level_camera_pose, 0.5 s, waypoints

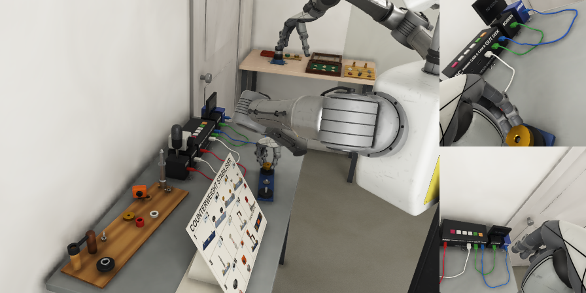R 268 379 1428, 0 100 0, -59 0 80, 104, tips 9 -10 133, 25 112 135, 7 113 135, -11 113 131. L 214 831 1403, 0 100 0, 70 0 -72, 31, tips 14 -24 134, 26 -70 135, 7 -71 136, -11 -47 60. Base. Camera 1703, 1 48 88, 100 -3 0
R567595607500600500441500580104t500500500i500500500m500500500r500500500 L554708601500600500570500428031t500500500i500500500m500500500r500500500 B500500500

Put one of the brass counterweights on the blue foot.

L554711601500600500570501428016t499481495i498509497m500510496
